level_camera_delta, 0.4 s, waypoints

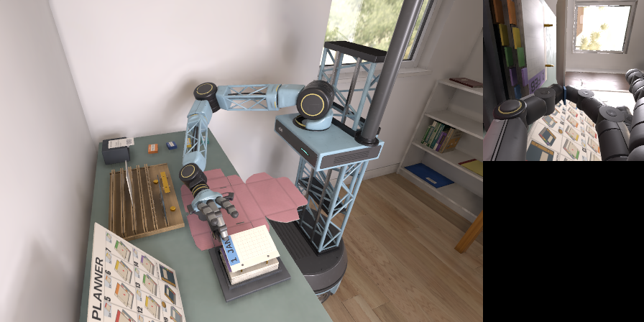R -34 618 532, 45 11 -88, 1 -99 -11, 0, tips 0 -11 175, 30 94 177, 0 8 178, -30 94 176. Base. Camera 717, 2 55 84, 100 -3 0

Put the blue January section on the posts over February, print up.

R500502501499503501501t500519490i500501500m500471483r500501500
